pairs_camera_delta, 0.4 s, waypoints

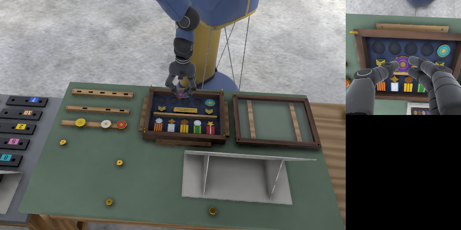R 36 -106 1346, -2 63 78, 100 8 -4, 20, tips 0 -21 177, 15 21 178, -15 22 179. Base. Camera 1094, 1 -63 -78

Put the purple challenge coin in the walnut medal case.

position x=+80 y=+8 z=+33 rotation rx=-0.1 ry=+2.0 rz=+1.5 grip=-15 thumb thumb_x=+0 thumb_y=+24 thumb_z=-11 index index_x=+0 index_y=-20 index_z=-8 middle middle_x=+0 middle_y=-21 middle_z=-8 | base forward=+0 left=+0 turn_left=+0.1
